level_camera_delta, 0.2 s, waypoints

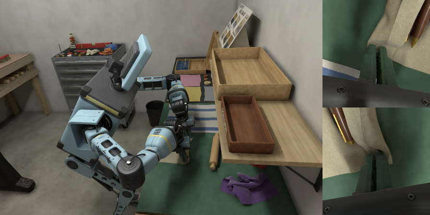R 55 808 820, 25 97 -4, 96 -25 -14, 3. L 98 808 1003, 26 96 -3, -95 26 17, 4. Base. Camera 833, -4 52 86, 100 8 0

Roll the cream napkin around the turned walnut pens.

R493480484507499508524 L493481519497500510523 B500500500
